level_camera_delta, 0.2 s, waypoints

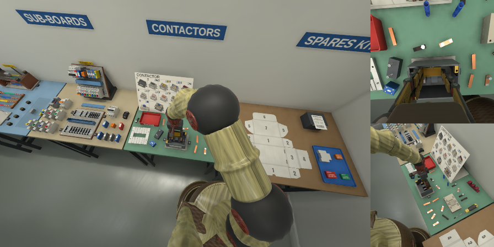R -59 855 374, -1 100 0, 99 1 -16, 50. Camera 929, 0 88 47, 100 0 0

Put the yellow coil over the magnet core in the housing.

R501481500500499499492
